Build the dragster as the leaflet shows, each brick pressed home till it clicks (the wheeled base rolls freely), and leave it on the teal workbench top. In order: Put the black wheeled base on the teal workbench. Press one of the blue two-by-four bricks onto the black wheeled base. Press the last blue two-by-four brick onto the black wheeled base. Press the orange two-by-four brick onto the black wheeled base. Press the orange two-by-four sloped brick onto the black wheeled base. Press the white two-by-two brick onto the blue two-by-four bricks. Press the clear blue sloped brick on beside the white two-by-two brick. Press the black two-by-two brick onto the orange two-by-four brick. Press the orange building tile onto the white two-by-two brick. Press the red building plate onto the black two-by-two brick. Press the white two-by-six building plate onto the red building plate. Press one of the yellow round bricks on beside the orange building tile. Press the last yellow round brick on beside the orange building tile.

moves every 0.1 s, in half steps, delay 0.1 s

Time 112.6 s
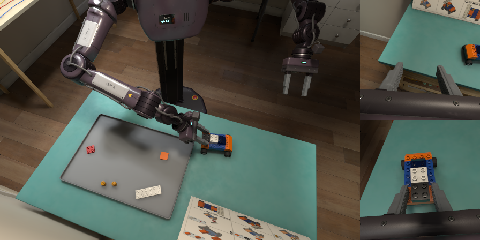C560 R527687338573567491489500401041e409631378 L608655369491564424401499511059e613609497

R499474502
R494468501
R473472494
R449478486499500497503
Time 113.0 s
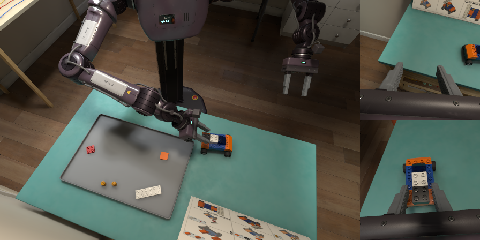C560 R526681338573567491489499401041e407629378 L608655369491564424401499511059e613609497

R430492479499502497500
R418506476499502497500
R414512475500502496500
R415514473500502496500
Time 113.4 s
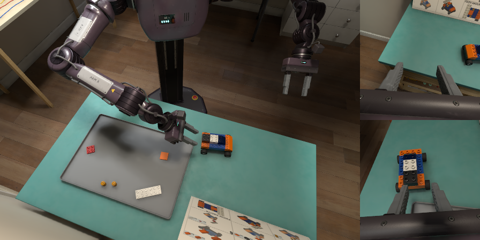C560 R510680333575566490487499401044e395627383 L608655369491564424401499511059e613609497

R416516475499502497500
R416516475498502496500
R423524479
R435530482499502497500
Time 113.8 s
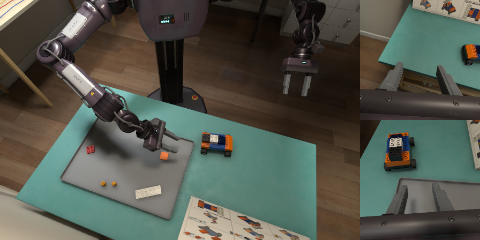C560 R492684327576564488486499401044e387626389 L608655369491564424401499511059e613609497

R460532488
R480530494
R493516500
hold
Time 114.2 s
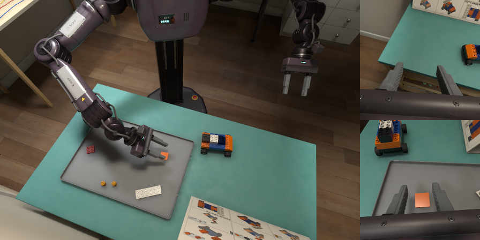C560 R484691324577563488485499401044e386627391 L608655369491564424401499511059e613609497

hold
hold
R499516502
R500534500501502498500e512508493
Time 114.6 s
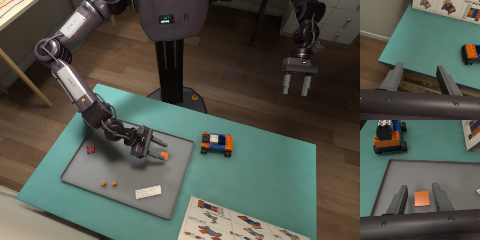C560 R484692324577563488485499401044e386627391 L608655369491564424401499511059e613609497

R500540500
R499534502
R498522503
R497504501500500500500
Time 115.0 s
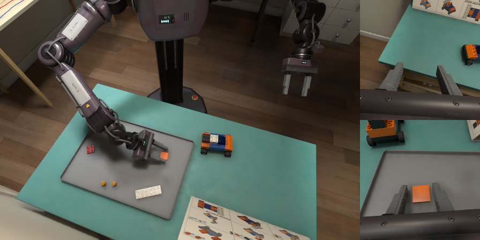C560 R484700324577563488484500401044e388629390 L608655369491564424401499511059e613609497

hold
R499498502500500500476
hold
hold
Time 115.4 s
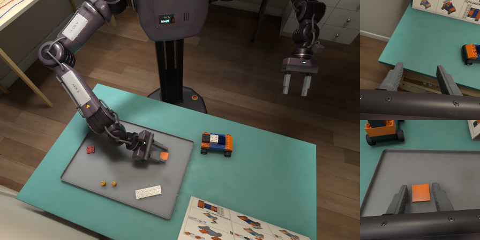C560 R484700324577563488484500401043e388629390 L608655369491564424401499511059e613609497

hold
hold
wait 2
R499490502
R498478503
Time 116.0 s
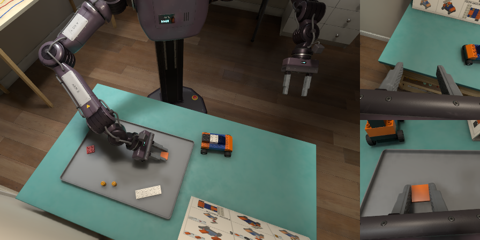C560 R484700324577563488484500401031e388629390 L608655369491564424401499511059e613609497

R498464503
R502454504
R517444506
R538438511
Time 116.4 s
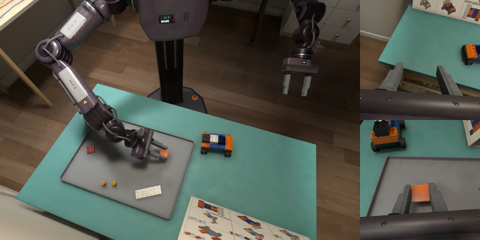C560 R485693324577563488484500401031e386627390 L608655369491564424401499511059e613609497

R567446517500498500500
R589460524500496500500
R599468528
R600472526500498500500
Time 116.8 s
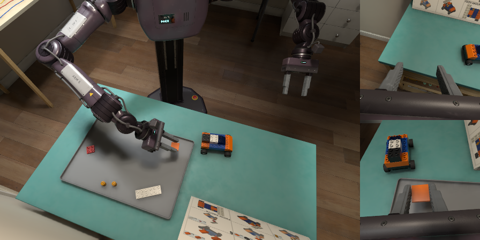C560 R501681329577563489486500401031e393626385 L608655369491564424401499511059e613609497

R599474528
R597476527500498500500
R595484526500496500500
R587496523
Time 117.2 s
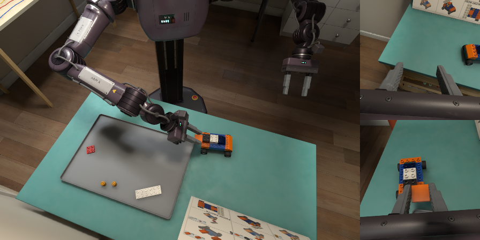C560 R524676334577563491488500401031e407628377 L608655369491564424401499511059e613609497

R557514518
R525524509498500499500
R507520504
R499510502
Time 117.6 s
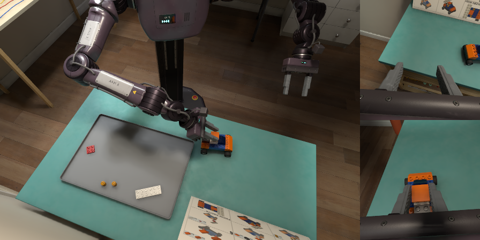C560 R535679337577563491489500401031e413630376 L608655369491564424401499511059e613609497

hold
R498500503
hold
hold
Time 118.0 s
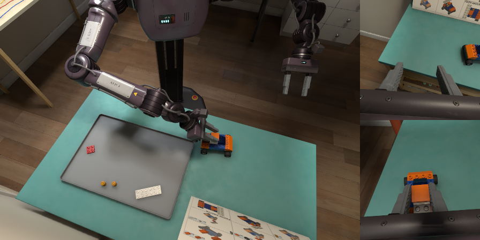C560 R535680337577563491489500401031e414631376 L608655369491564424401499511059e613609497

R497504501
R497510501
R498510503
R498506503
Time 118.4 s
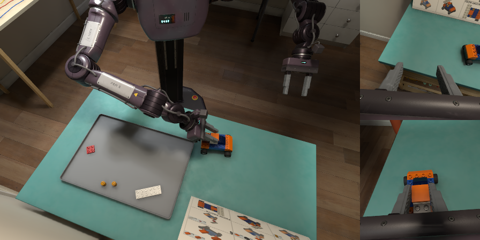C560 R535682337577563491489500401031e414632376 L608655369491564424401499511059e613609497

R497506501
R496508502
R496514502501500503500
R493520503
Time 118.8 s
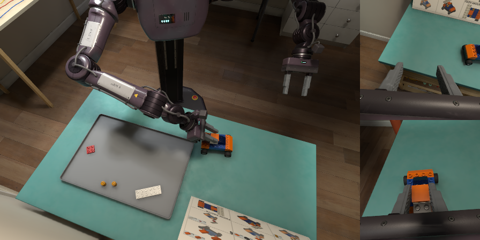C560 R535682338578562491489500401031e414632376 L608655369491564424401499511059e613608497

R493524503501500506500
R492528505
hold
hold
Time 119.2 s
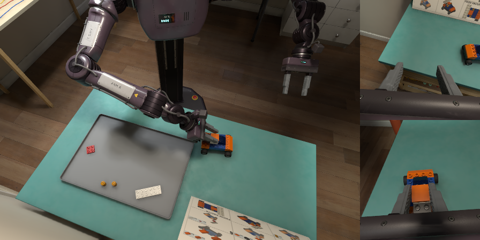C560 R535682338578562491489499401031e414632376 L608655369491564424401499511059e613608497

hold
R493516503504500505500
R494506501502500504500
R497498501
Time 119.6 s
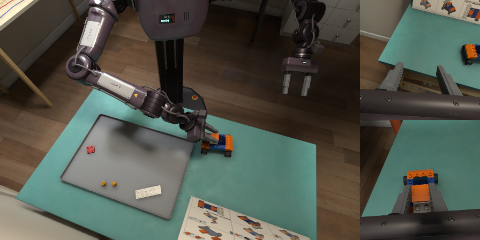C560 R535682338578562491489499401031e414632376 L608655369491564424401499511059e613608497

R497494501
hold
hold
R498496503
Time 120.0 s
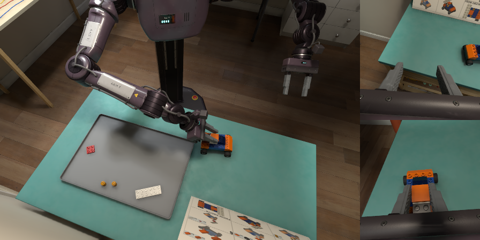C560 R535682337577563491489500401031e414631376 L608655369491564424401499511059e613609497

hold
hold
R497498501499500497500
R497500501
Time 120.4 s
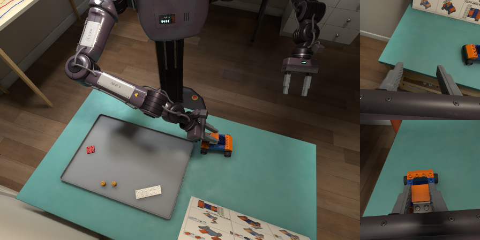C560 R535682337577563491489500401031e414631376 L608655369491564424401499511059e613609497

R496502502
R497504501
R497506501
R498506503
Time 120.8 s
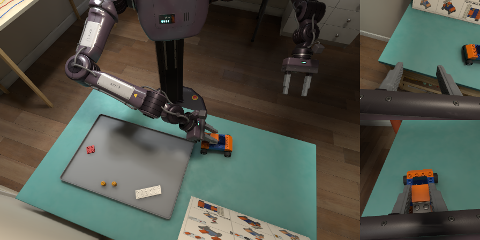C560 R535683337578562491489500401031e413632376 L608655369491564424401499511059e613609497

R495510504
R495516504501500503500
R495520504502500504500
R495520504502500504500
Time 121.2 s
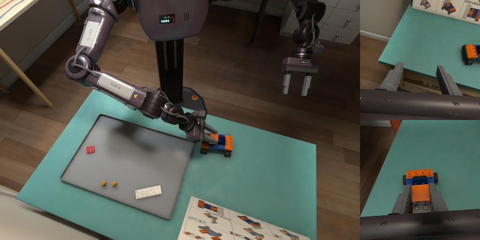C560 R535683337578562491489499401031e413632377 L608655369491564424401499511059e613608497

R494518506
hold
hold
hold
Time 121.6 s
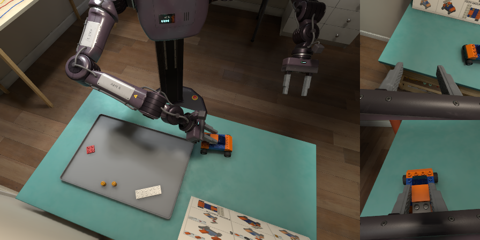C560 R535683337578562491489499401031e413632377 L608655369491564424401499511059e613608497

R498508503
R498500503502500501510
R499498502500500500509
hold
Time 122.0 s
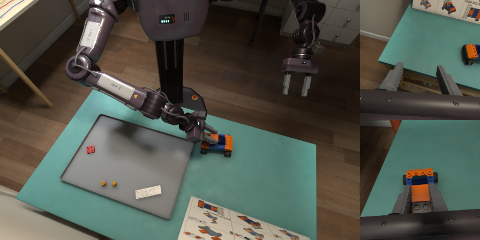C560 R535683337578562491489500401031e413632377 L608655369491564424401499511059e613609497

hold
hold
hold
R499496502
R499484502
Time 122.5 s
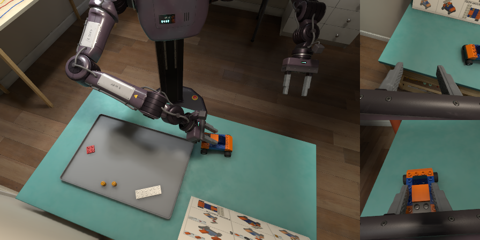C560 R535683337578562491489500401040e413632377 L608655369491564424401499511059e613609497

R492470502500502500500
R465468499500508500500
R435474498500516500504
R410486496500522500500
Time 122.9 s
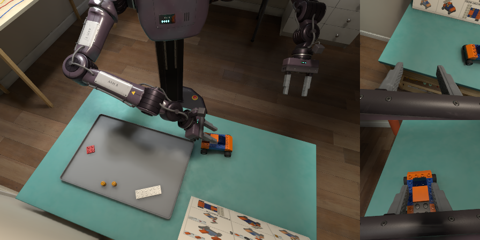C560 R530678337577563487484500401040e406630379 L608655369491564424401499511059e613609497

R396498495500526500500
R392506494502528501500
R393508493502528501500
R395508494500526500500
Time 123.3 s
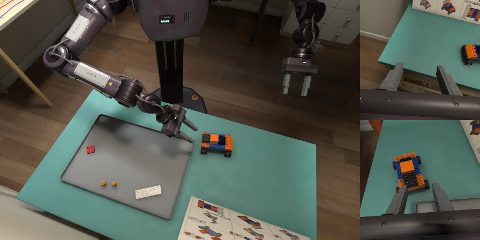C560 R507678335572563472464500407044e387628390 L607655369491564424401499511059e613609497

R392506494500528500500
R392506494500528500500
R392508494500528500500
R390508493500528500500
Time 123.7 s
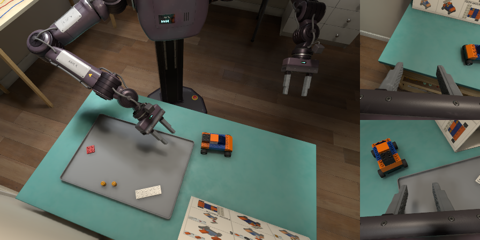C560 R484679334565563458445500416044e373621403 L608655369491564424401499511059e613609497

R392506494502526501500
R391506496502526501500
R391508496500528500500
R391508496499528502500
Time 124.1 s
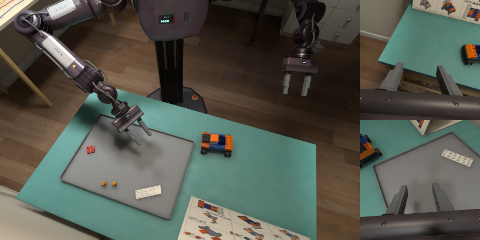C560 R459681332554564446429500430044e364611417 L608655369491564424401499511059e613609497

R391508496500528500500
R391508496500528500500
R391508496502528501500
R391508496502528501500
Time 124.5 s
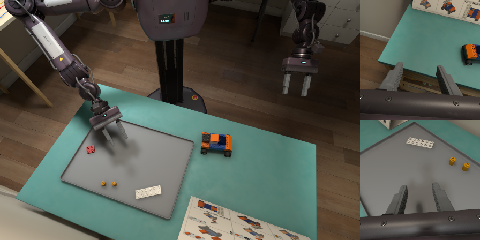C560 R435683331541564435415500447044e361601426 L607655369491564424401499511059e613608497

R392508497500526500500e494476534
R397514498500526500500e497484527
R407520497500524500500
R436532499502516501500
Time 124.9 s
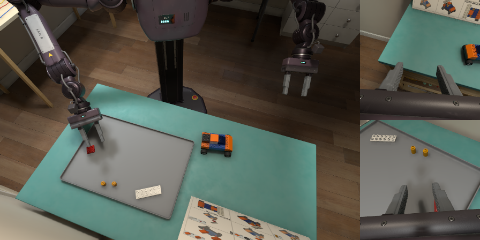C560 R412686330527565429406500465044e361596432 L607655369491564424401499511059e613609497

R468532501499508502500
R489520502
hold
hold
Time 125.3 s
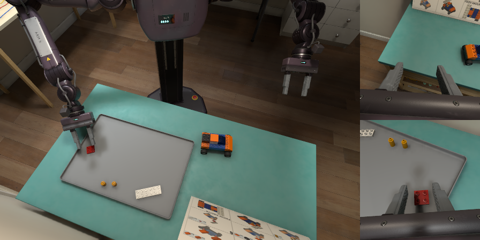C560 R405691329522565427405500470044e361597431 L607655368491564424401499511059e613609497

R501500503
R499502502
R502516501
R502532501503502499500
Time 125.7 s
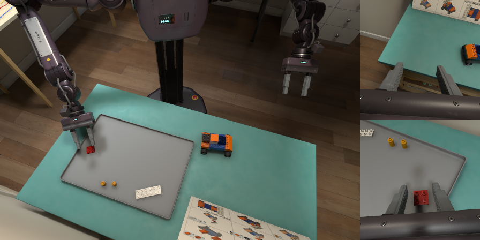C560 R405692329522565427405500470044e361598430 L607655369491564424401499511059e613609497

R502540501
R500536500
R501520503
R501506503
